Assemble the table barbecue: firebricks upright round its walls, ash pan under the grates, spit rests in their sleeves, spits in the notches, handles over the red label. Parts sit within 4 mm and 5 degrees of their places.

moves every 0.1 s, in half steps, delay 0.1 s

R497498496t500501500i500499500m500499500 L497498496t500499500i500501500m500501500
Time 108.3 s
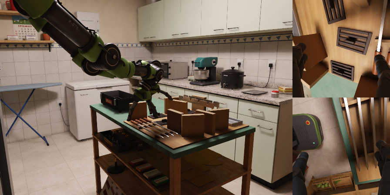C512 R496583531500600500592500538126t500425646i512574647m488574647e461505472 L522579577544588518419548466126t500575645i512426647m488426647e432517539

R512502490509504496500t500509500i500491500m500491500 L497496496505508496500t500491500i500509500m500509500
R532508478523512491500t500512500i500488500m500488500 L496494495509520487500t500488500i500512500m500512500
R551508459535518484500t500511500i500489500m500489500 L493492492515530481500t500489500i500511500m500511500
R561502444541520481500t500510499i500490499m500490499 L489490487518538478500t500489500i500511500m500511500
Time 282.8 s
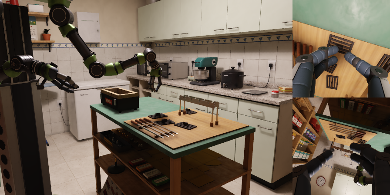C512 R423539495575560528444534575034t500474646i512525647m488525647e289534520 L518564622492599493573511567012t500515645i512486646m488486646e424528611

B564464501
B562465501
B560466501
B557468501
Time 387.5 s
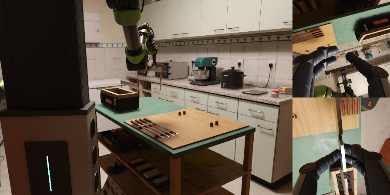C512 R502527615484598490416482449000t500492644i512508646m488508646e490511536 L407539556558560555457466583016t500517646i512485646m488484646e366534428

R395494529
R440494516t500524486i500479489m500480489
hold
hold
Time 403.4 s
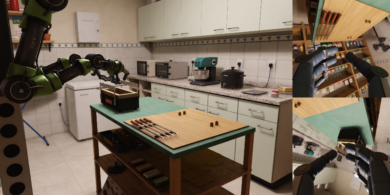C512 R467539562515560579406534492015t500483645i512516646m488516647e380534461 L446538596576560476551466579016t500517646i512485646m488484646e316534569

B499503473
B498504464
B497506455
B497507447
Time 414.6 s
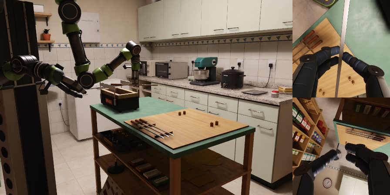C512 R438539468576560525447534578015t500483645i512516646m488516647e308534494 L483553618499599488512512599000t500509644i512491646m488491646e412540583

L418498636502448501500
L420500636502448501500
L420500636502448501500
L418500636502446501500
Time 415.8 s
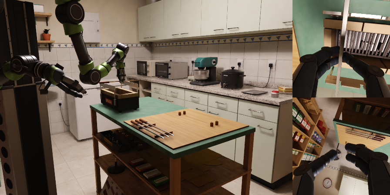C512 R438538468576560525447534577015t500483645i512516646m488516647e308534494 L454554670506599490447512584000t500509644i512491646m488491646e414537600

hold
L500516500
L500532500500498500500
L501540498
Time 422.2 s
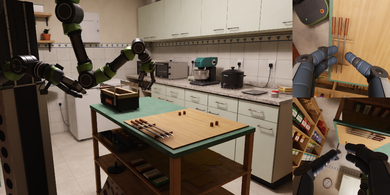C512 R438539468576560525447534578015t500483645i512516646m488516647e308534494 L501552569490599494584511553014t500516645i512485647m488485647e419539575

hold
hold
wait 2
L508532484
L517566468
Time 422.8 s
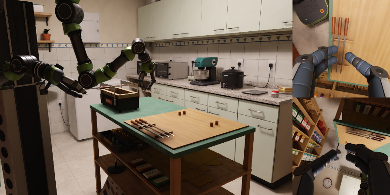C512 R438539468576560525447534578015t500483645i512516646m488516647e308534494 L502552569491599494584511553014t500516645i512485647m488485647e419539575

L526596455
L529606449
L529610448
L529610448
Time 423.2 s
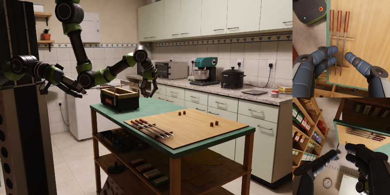C512 R438539468576560525447534578015t500483645i512516646m488516647e308534494 L505564563490599494584511553014t500516645i512485647m488485647e418539574

L529610448
L529608449
L529608449
L528606451
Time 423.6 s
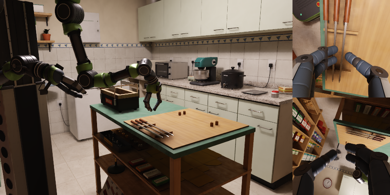C512 R438539468576560525447534578015t500483645i512516646m488516647e308534494 L510581555490599494584512553014t500516645i512485647m488485647e419539572

L520592461
L513576475
L504558488
L500544496
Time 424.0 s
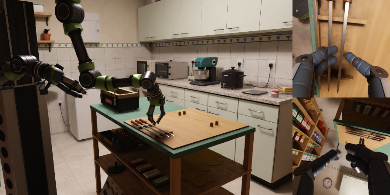C512 R439539468576560525447534578015t500483645i512516646m488516647e308534494 L514597549490599494584512553014t500516645i512485647m488485647e423538570

L498528499
L497514501
hold
L497502501
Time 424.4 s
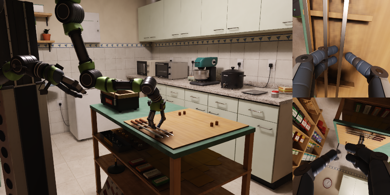C512 R438539468576560525447534578015t500483645i512516646m488516647e308534494 L514602548490599494584511553013t500516645i512485647m488486646e423537569

Lm500499500
Li500499500
hold
Lt500496500i500504500m500504500
hold
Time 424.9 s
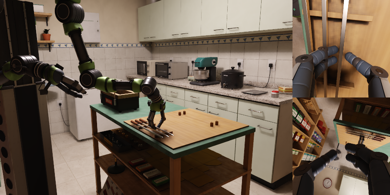C512 R438539468576560525447534578015t500483645i512516646m488516647e308534494 L514603548490599494584511553013t500516645i512486646m488486646e423537570

Li500504500
Lt500496500i500505500m500504500
Lt500496500i500505500m500504500
Lt500501500i500500499m500502500
Lt500492496i500507497m500506497
Lt500482490i500515493m500514493
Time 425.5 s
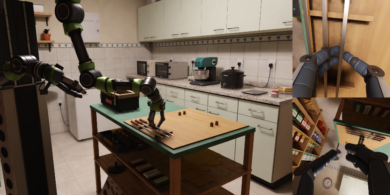C512 R438539468576560525447534578015t500483645i512516646m488516647e308534494 L514603548490599494584511553005t500512646i512490647m488490647e423537569

Lt500474484i500521489m500520489
Lt500475485i500520490
Lt500476487
Lt500477487m500520490
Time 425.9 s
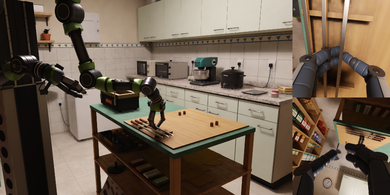C512 R438539468576560525447534578015t500483645i512516646m488516647e308534494 L514603548490599494584511553001t500509643i512491646m488491646e423537570

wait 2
L497490501
L497476501
L497448501
L498414499
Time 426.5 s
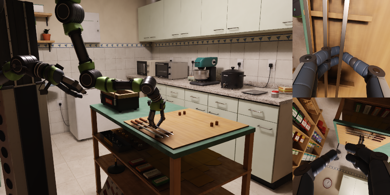C512 R439539468576560525447534578015t500483645i512516646m488516647e308534494 L514601548490599494584511553001t500509643i512491646m488491646e423538570

L500384500
L500368500
L497362501
L497360501
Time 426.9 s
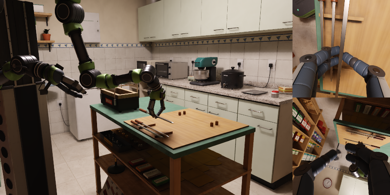C512 R438539468576560525447534578015t500483645i512516646m488516647e308534494 L514584548491599494584511553001t500509643i512491646m488491646e423537570

L496360503
L496360503
L486376522499492502500
L468410558499480502500
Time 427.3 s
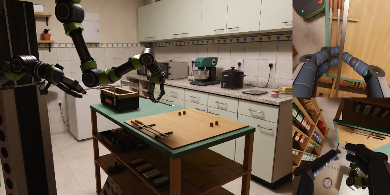C512 R438539468576560525447534578015t500483645i512516646m488516647e308534494 L514563548491599494584511553001t500509643i512491646m488491646e427536568

L448446595499468502500
L435474620500462500500
L430488630500458500500t500478488i500521489m500520489
L428496634502456501500
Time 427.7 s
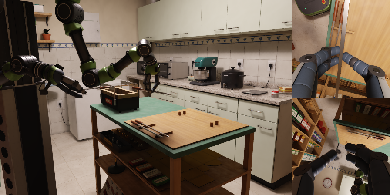C512 R439539468576560525447534578015t500483645i512516646m488516647e308534494 L507554562492599492574511566001t500509643i512491646m488491646e426537571

L428498634502456501500
L428500634502456501500
L428500634502456501500
L428500634502456501500
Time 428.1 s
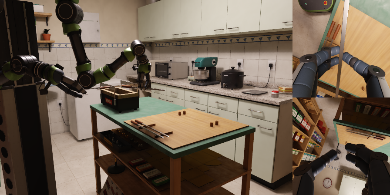C512 R439539468576560525447534578015t500483645i512516646m488516647e308534494 L497554583494599490557511582001t500509643i512491646m488491646e417539577

L425498635502454501500
L425498635502454501500
L425498635502454501500
L427500636502456501500
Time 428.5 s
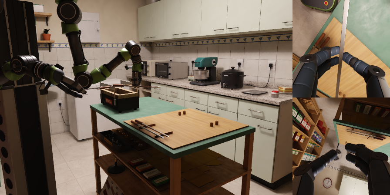C512 R439539468576560525447534578015t500483645i512516646m488516647e308534494 L486553604496599489535512593001t500509643i512491646m488491646e410541580

L428500634502456501500
L428500634502456501500
L428500634502456501500
L427500636502456501500
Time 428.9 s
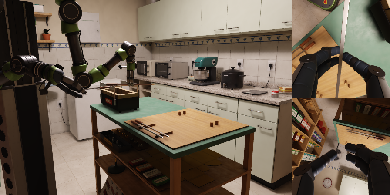C512 R438539468576560525447534578015t500483645i512516646m488516647e308534494 L475554625499599488512512599001t500509643i512491646m488491646e407541582

L427498636502456501500
L427498636502456501500
L427498636502456501500
L427500636502456501500
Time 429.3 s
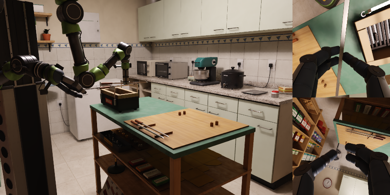C512 R438539468576560525447534578015t500483645i512516646m488516647e308534494 L464554646501599488488512599001t500509643i512491646m488491646e408540587

L427498636502456501500
L427498636502454501500
L427498636502454501500
L427498636502454501500
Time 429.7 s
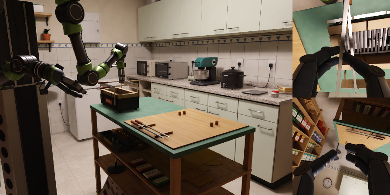C512 R438539468576560525447534578015t500483645i512516646m488516647e308534494 L454554667504599489465512593001t500509643i512491646m488491646e412539596

L437498616502462501500
L456498576
L476498537502488501500
hold
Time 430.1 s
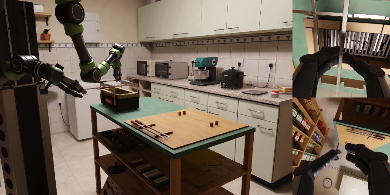C512 R438538468576560525447534577015t500483645i512516646m488516647e308534494 L445554684506599489448512585001t500509643i512491646m488491646e414536607

hold
hold
hold
L501516503501498498500t500479489m500521489
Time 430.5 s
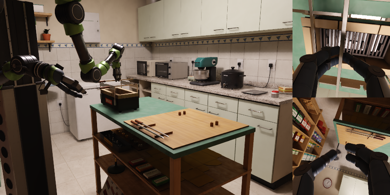C512 R438539468576560525447534578015t500483645i512516646m488516647e308534494 L444554684506599490447511584001t500509643i512491646m488491646e414535608

L503532504
L502538501
L500534500
L499528497
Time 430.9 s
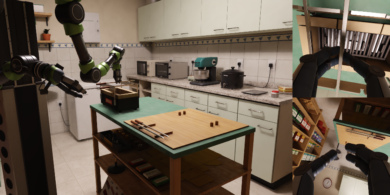C512 R438538468576560525447534577015t500483645i512516646m488516647e308534494 L445558685506599490446512584001t500509644i512492646m488492646e413536607

L499524497
L498516499
L498508499
hold
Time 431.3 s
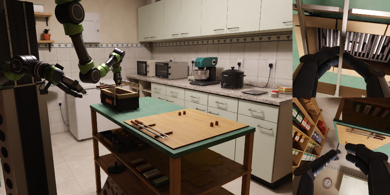C512 R438539468576560525447534578015t500483645i512516646m488516647e308534494 L445562685506599490446512584001t500509644i512492646m488492646e413536605

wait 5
L497496496
hold
hold
hold
L499498497t500484493i500517492m500516492
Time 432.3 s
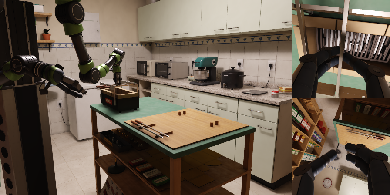C512 R438539468576560525447534578015t500483645i512516646m488516647e308534494 L445562685506599490446512584001t500509644i512492646m488492646e412536605

Lt500494498i500506498m500506498
Lt500501500i500499500m500499500
Lt500502499i500498500m500498500
Lt500502499i500497499m500497499
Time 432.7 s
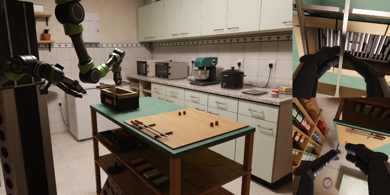C512 R438539468576560525447534578015t500483645i512516646m488516647e308534494 L445562685506599490446512584003t500511645i512491646m488491646e412536605

Li500498500m500498500
hold
Li500499500
L499492497
L502460488500504500500
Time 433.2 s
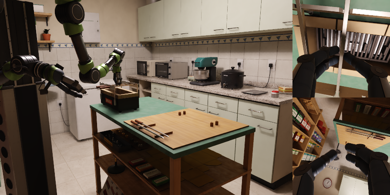C512 R438539468576560525447534578015t500483645i512516646m488516647e308534494 L445562685506599490446512584008t500513644i512488646m488488646e412536605

L509428473500510500500
L522426440500522500500
L538448405500534500500t500500501i500498501m500498500
L549476379500544500500t500502501
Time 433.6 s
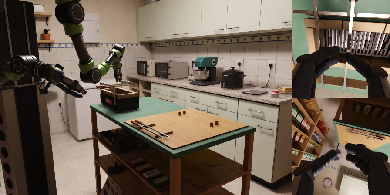C512 R438538468576560525447534577015t500483645i512516646m488516647e308534494 L447553680506599490452511587008t500513644i512488646m488488646e413536605

L554490366500550500500t500502501
L556496362500552500500t500502501i500498500
L556498362498552499500m500499500
L555500364498552499500t500501501
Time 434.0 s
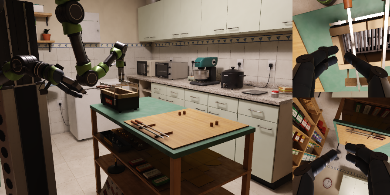C512 R438539468576560525447534578015t500483645i512516646m488516647e308534494 L456551660503599490476510597012t500515645i512486647m488486646e411539594

L555500364498552499500
L555500364498552499500
L558498363498552499500
L558498363498552499500
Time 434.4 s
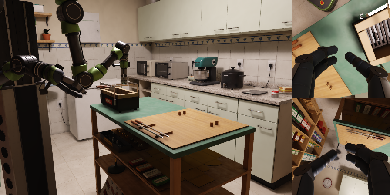C512 R438539468576560525447534578015t500483645i512516646m488516647e308534494 L464551638500599490504510599014t500516646i512485646m488485646e406541585

L558498363497552501500
L558500363497552501500
L556500362498552499500
L556500362498552499500
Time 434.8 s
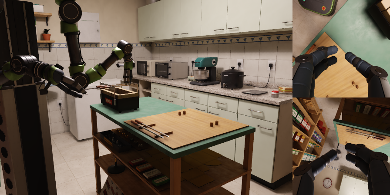C512 R438539468576560525447534578015t500483645i512516646m488516647e308534494 L473551617496599490531511594014t500516646i512485646m488485646e403541580

L558500363498552499500
L558500363498550499500
L558500363496550498500
L558498363496552498500
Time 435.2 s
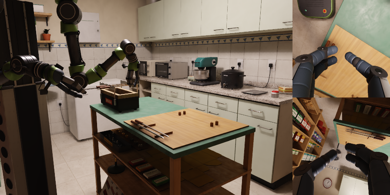C512 R438539468576560525447534578015t500483645i512516646m488516647e308534494 L482551596493599492556510582014t500516646i512485646m488485646e404541579

L558500363498552499500
L559498361498552499500
L555500369498548499500
L539498403497536501500
